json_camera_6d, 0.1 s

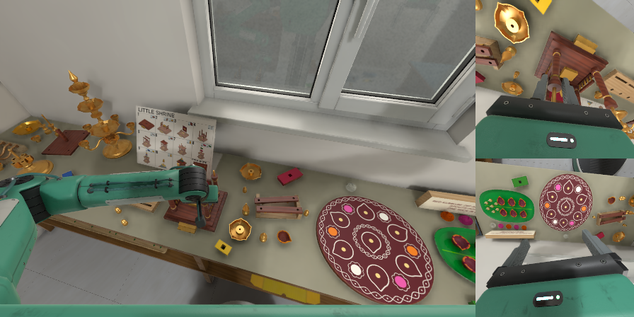R 587 -15 363, 0 68 73, -100 0 0, 110. L -118 154 696, -1 43 90, -100 0 -1, 30. Base. Head 0 47. Camera 773, 0 -68 -73
{"right": {"position": [0.587, -0.015, 0.363], "rotation": [-0.001, 0.730, -0.683, -1.000, -0.001, 0.000], "gripper": 0.110}, "left": {"position": [-0.118, 0.154, 0.696], "rotation": [0.007, 0.901, -0.435, -1.000, 0.003, -0.011], "gripper": 0.030}, "base": [0.000, 0.000, 0.000], "head": [0.001, 0.819]}

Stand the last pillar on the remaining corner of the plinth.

{"right": {"position": [0.587, -0.015, 0.363], "rotation": [-0.001, 0.732, -0.682, -1.000, -0.001, 0.001], "gripper": 0.110}, "left": {"position": [-0.118, 0.151, 0.692], "rotation": [0.007, 0.900, -0.435, -1.000, 0.003, -0.011], "gripper": 0.030}, "base": [0.000, 0.000, 0.000], "head": [-0.001, 0.819]}
